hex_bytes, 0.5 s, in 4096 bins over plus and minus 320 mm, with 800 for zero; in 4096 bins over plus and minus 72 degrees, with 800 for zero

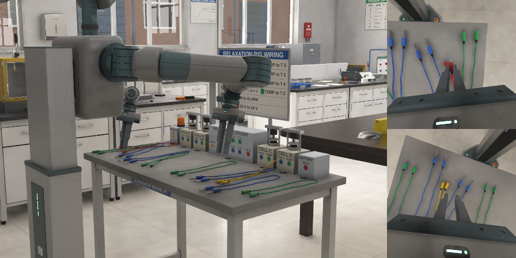R 110 422 1988, -18 97 -19, -74 0 67, 22. L -350 505 2518, -17 97 -19, -75 0 66, 11. Base. Camera 542, 0 17 99, 100 1 0

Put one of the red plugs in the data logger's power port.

7FE7FF801800800800D3277D4D67186DF803C31FFF800800800
